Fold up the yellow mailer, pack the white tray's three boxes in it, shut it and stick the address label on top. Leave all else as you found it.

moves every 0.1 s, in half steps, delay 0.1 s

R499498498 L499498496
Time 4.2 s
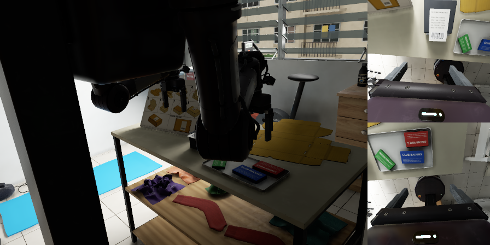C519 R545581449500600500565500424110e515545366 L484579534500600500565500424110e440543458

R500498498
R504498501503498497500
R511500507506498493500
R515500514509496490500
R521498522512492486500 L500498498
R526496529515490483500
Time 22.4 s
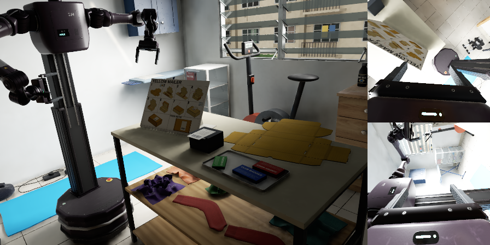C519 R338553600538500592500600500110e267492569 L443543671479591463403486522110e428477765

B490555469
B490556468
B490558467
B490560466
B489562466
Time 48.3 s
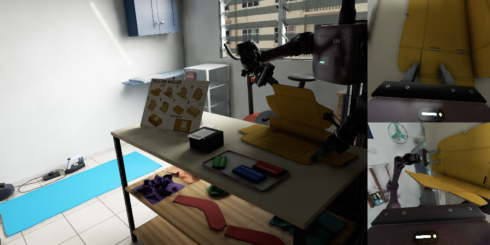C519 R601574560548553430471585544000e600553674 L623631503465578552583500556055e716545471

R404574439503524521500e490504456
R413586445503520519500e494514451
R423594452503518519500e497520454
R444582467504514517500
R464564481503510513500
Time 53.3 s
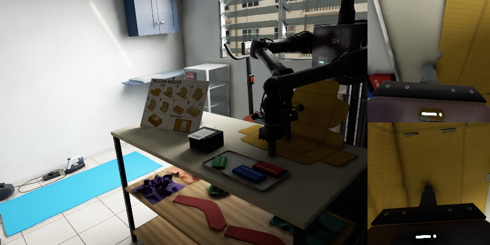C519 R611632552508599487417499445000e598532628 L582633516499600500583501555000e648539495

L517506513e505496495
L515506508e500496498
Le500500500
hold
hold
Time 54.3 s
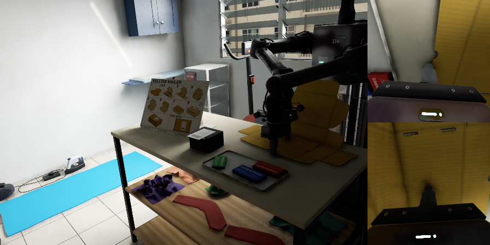C519 R611632552508599488417500445000e598532627 L584631517498600499583503555000e650536494

L520482511e500482500
L519478513e500484498
L521478514e500478498
R499500498500500500510 L496508499500500500500
R499500498500500500505 Le492518508
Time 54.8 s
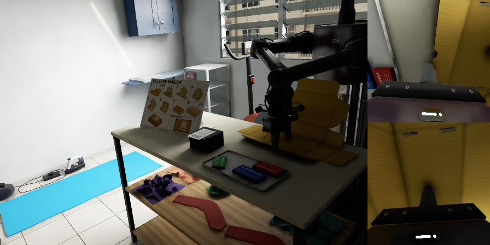C519 R611632552508599488417500445000e598532627 L585627518498600499583503555000e651531493

hold
hold
hold
R504494507
R508490510498500500500
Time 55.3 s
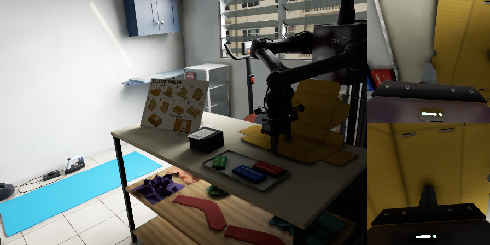C519 R611632551508599488417500445000e598532627 L584628518498600499583503555000e650533493

R509492515496498499500 L499502498500498498500
R511498521 L495506495503498497500
R508506517498498500500 L499514498
R504514507 L502516500
R504518501 L504510501
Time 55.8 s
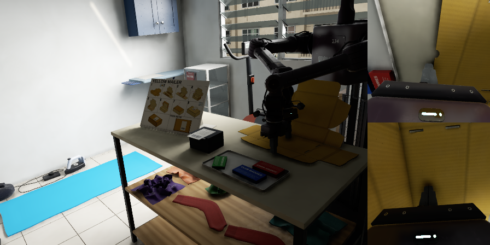C519 R613632555509599486418500443000e597532631 L584631516500600500583500556000e649534494

R502520500
R502522500 L501502502
hold
hold
hold
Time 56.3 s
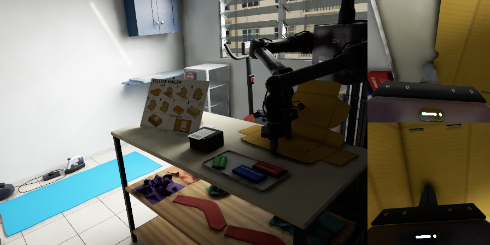C519 R613632555508599486418499443000e597532631 L584632517499600500583500556000e649535494

hold
hold
L499498498
L497498497
hold
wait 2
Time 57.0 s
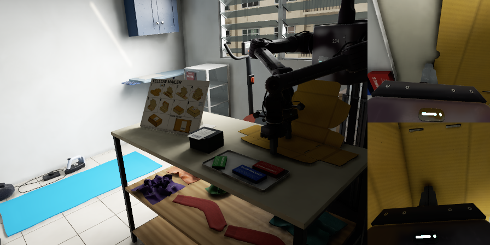C519 R613632555509599487418500443000e597532631 L583631516499600500583500556000e649535495

L511502507
L521502514
L521486514506498500500
R502522500 L523470516515500498500
L526462519522502502500
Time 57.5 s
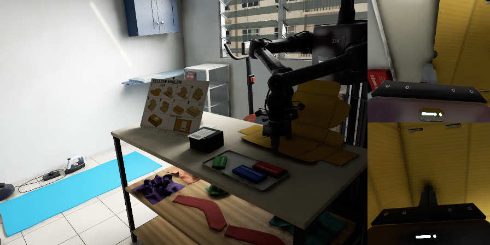C519 R613632555509599487418500443000e597532631 L586629518498600502582500557000e651534492

L533464523525502506500
L538470528523502508500
L546480532521502507500
L559490536517502506500
L571500538515502508500
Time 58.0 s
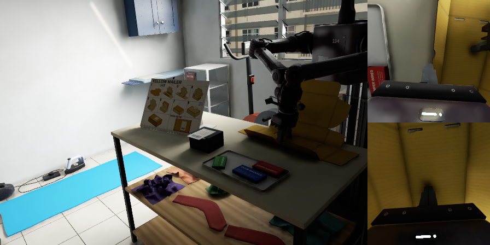C519 R613632555509599487418500443000e597532631 L592619522487597521582499557000e665533481

L570510540512502509500e566514469
L562510538512500511500e564508475
L550518531511500507500
L532520519
L506500493502502500500
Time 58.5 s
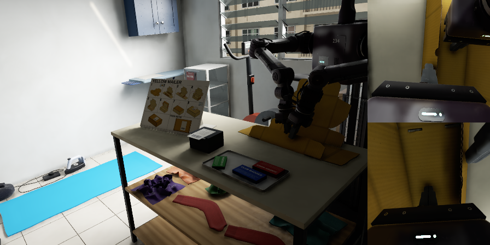C519 R613632555509599487418500443000e597532631 L607621531478593530582501557000e682536473

L484478467
L472480446500500498500
L473496437
L479512435
L484520440
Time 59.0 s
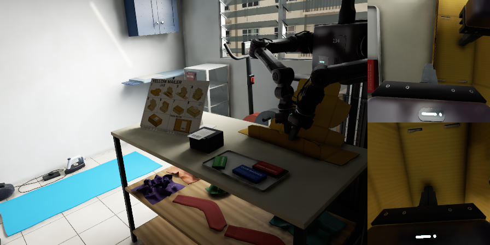C519 R613632555509599487418500443000e597532631 L602619519478593531582501557000e684535472

L492514465
L496504491
hold
hold
hold
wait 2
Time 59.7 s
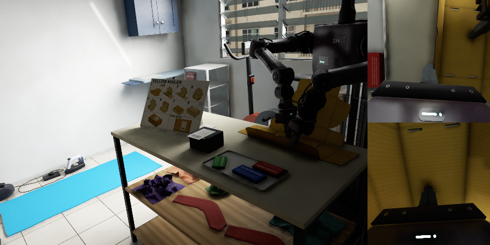C519 R613632555509599487418500443000e597532631 L601622513478593531582500557000e684536472

L500500502
hold
L500500502
hold
L500500502
L510502484
L530506454499498498500
L546508431497498497500
L552510426497498497500
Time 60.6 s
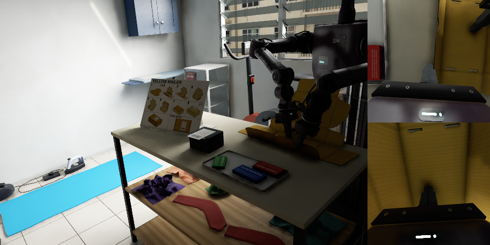C519 R613632555509599487418500443000e597532631 L605622506479593530582500557000e687536471

L549508455e545494493
L549504502498500500500e542490496
L544500538498500500500e533496498
L537500551
L523502557
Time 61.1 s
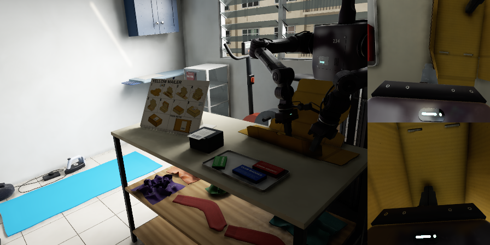C519 R613632555509599487418500443000e597532631 L618623503479594528581501558000e700534469

L507504564
L488504565
L471502559
L456500543
L446498526
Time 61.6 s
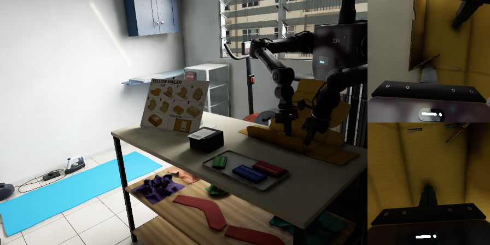C519 R613632555509599487418500443000e597533631 L616624519480594528581500558000e696535470

L475498508504500501500
L534498496510500502500
L578498485517502504500
L588498477528502505500
L584498470527502507500
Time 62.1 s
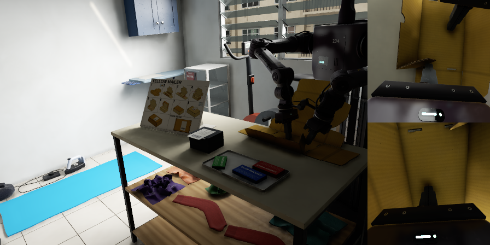C519 R613632555509599487418500443000e597532631 L622623518478590537582496557000e700536469

L585500459515502506500
L585500459507500504500
L589500467505500503500
L587502489503500505500
L585502523499498504500e587494539
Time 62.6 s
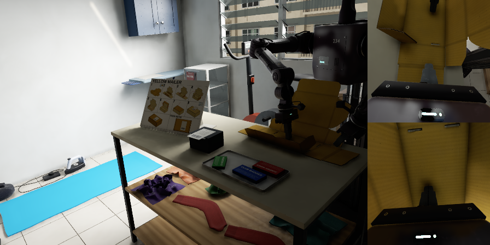C519 R613632555509599487418500443000e597533631 L649623509473583548583494556000e735533475

L583502548497498505500e589492547
L579502555496498507500
L559504562497498503500
L516502574498498501500
L480500555502500499500
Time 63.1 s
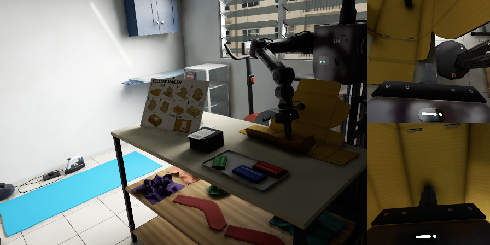C519 R613632555509599487418499443000e597533631 L665624523468584545581500558000e752530486

L455498507508504494500
L442496475514506487500
L438492474519508480500
L438490484519510472500
L440490499512514462500
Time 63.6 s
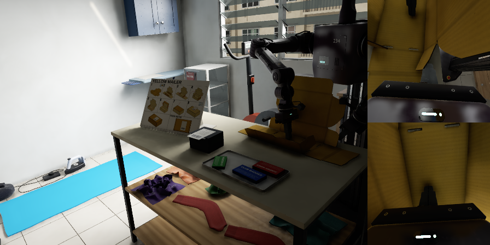C519 R613632555509599487418500443000e597533631 L653622523481581556583483553000e736533476

L442490516502514459500
L447490532494512459500e346502490
L458494545490512465500e356496505
L469496556490510473500
L488498565495506478500
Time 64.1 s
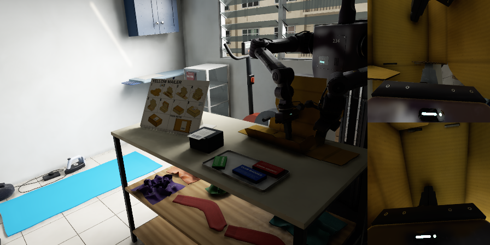C519 R613632555509599487418500443000e597532631 L638620532519582554577453544000e690536471

L510500566502504482500
L507500537504502491500
L486500488500500500500
L475500452496500507500
L481502437493498513500
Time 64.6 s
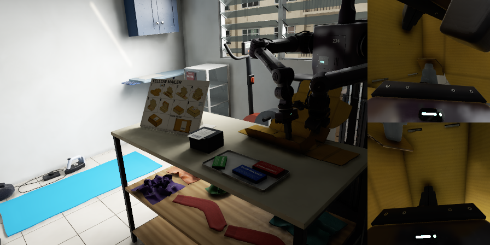C519 R613632555509599487418500443000e597532631 L637620538526580554574448542000e683537473

L492504434492496516500
L501504432489496518500
L513504425481496518500
L531506411467498514500
L545510402458500512500
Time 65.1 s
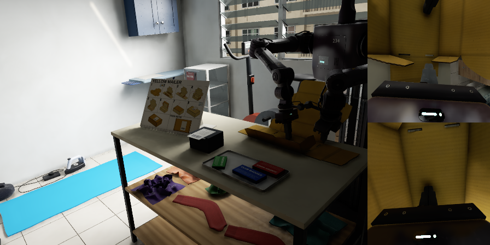C519 R613632555509599487418500443000e597532631 L637621518511590543579466550000e695535470

L550510399456500512500
L549510403458500510500
L544512408460500511500
L535522428467500508500
L520540462483500504500
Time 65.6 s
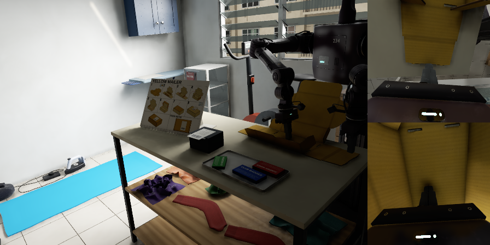C519 R613632555509599487418500443000e597532631 L650624491501600505581496558000e716534470

L505544487494500500500
L500536498
L497522505
L493510513
L487504517
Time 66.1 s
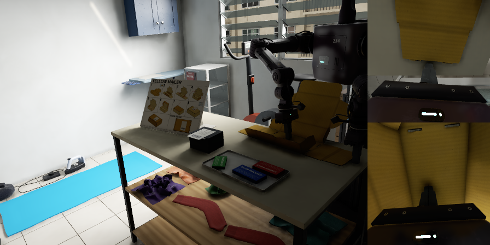C519 R613632555509599487418500443000e597532631 L652633488500600500581500558000e716535470

L484504523
L486504521
hold
L493504513
hold
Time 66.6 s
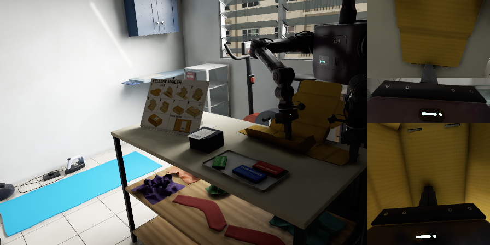C519 R613632555509599487418500443000e597532631 L651633490501600499581500558000e714535470

hold
Re499514498 L490502514e494494499
L490498516
L490490516
L490482516503502503500
L489478518507502506500
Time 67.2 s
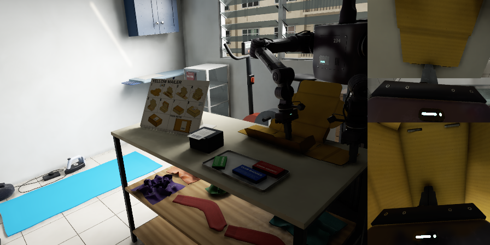C519 R613632555509599487418500443000e597532631 L650632490501600499581500559000e713534470

L487474519510502509500
L487472519516500510500
L486472521523500514500
L483474525530502522500
L482476524536502528500
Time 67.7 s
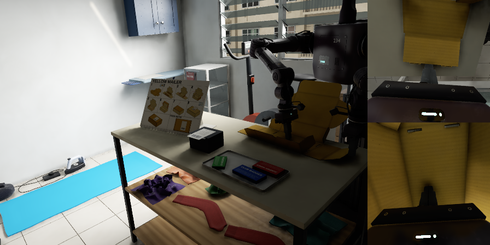C519 R613632555508599487418500443000e597532631 L649626492495600508581500558000e720534471

L483480525547500533500e570508524
L482484524551500536500e562510526
L478486523547500535500
L472488520540500529500
L476494521530500520500
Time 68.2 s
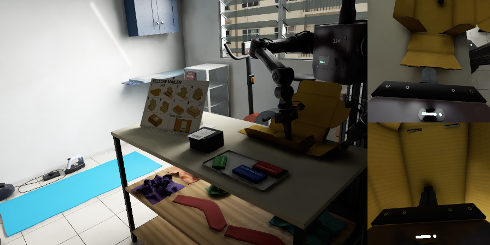C519 R613632555508599487418500443000e597533631 L644621498467583546582500558000e736535476

L480498522521500516500
L490502516
L497500505503500503500
hold
hold
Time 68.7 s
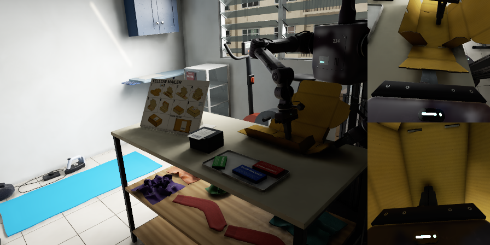C519 R613632555508599487418500443000e597533631 L640620502458569559582500558000e735535476

L497516505
L494534509
L494540509498500500500
L494538509497500497500
L488526515495500497500
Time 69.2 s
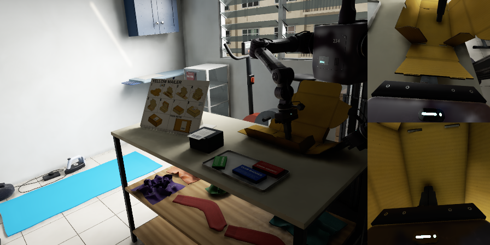C519 R613632555508599487418500443000e597533631 L639626503458569559582500558000e732535474

L483512525493498496500
L485488527493498496500
L487466526493500496500
L484460529495500497500
L481462534495500497500
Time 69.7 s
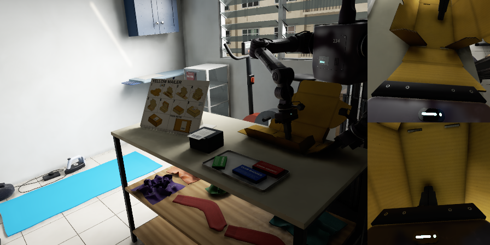C519 R613632555508599487418500443000e597533631 L636626508461574554581500558000e729535473

L476468537493500494500
L476476539489500493500
L471482542489500495500
L474484539491500496500
L490470508
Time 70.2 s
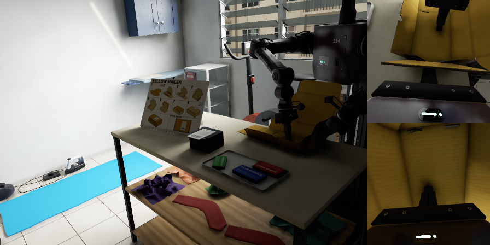C519 R613632555508599487418500443000e597533631 L630619517465580549581500558000e722535471

L507458473502500500510
L522480454507502504507
L525512449510502502540
L506532452515506489540
L482538456520510478540
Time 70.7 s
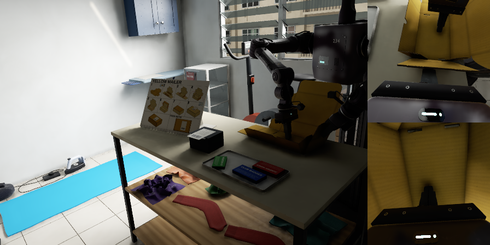C519 R613632555508599487418499443000e597533631 L632614511465579551582499558003e727534473

L471540460521512472540e383492481
L472534462521512474540e380490492
L481518477512508485540e422498499
Re501510496 L496506493503502495540e473502501
L502500500500498500540
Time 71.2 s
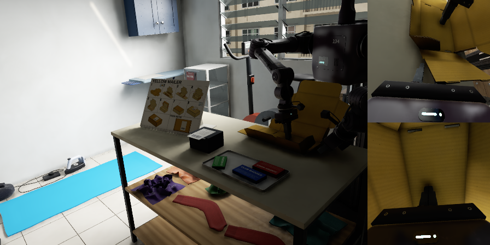C519 R613632555509599487418500443000e597533631 L626623500487573567584473547030e702533469

L502500500498498500540
L500500502498500500540
L498498501500500500540
L500500500500500500500
hold
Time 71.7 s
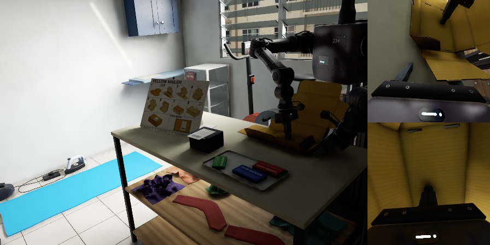C519 R613632555508599487418500443000e597532631 L626623500487573567584472547089e702533469

hold
hold
R502492500498500500508
R500462502497500497515
R483428510495500497500
R465410524493498496519
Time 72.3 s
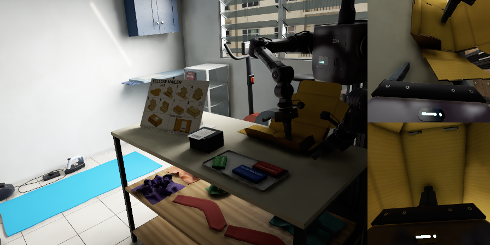C519 R612629555509599486418500443005e596531632 L626623500487573567584472547100e702533469

R450408535489498493500e495450567
R437416544485498492500e498460582
R433442561478500490500e500490614
R436472581470500488500e508514638
R439494594466500489500e523532646
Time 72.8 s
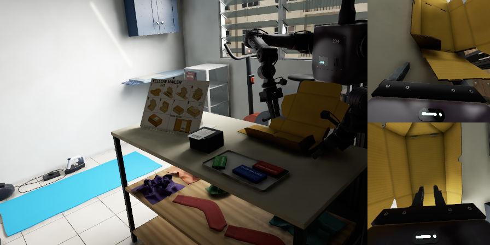C519 R598606565515595474418498443024e595521656 L626623500487573567584472547100e703534469

R444502599463502491500e539536640
R458506601460502494500e556534630
R477510597458498502500e570538623
R525520583461496517500e588538617
R572528568463494532500
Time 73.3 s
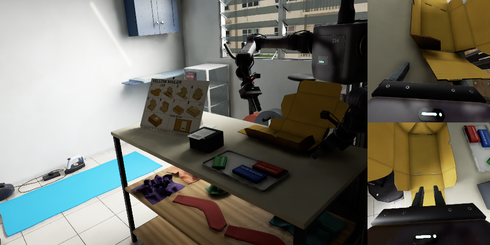C519 R585607592521579442418482446024e608529695 L626623500487573567584472547100e702533469

R593526558465494539500
R593528550468494537500
R577532530473496532500
R559536505479496526500
R530536479488498514500
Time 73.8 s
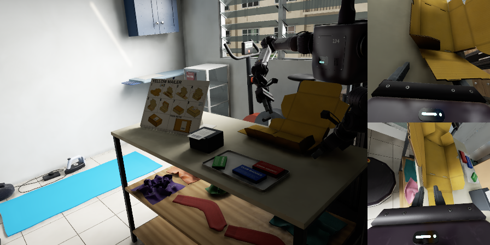C519 R607615606502560420433442454024e638536719 L627623500487573566584473547100e702533469

R510534461
R501530457
R502526461
R503524464e451514467
R502520468500500502476e453510465
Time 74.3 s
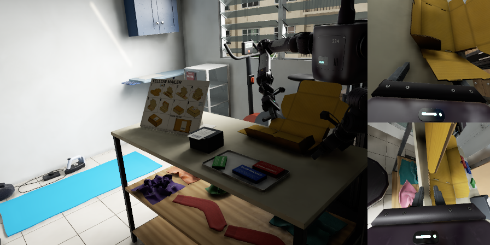C519 R610624596500556417437436456024e628540714 L626623500487573567584472547100e702533469

R501512482e474510479
hold
hold
hold
R503502503
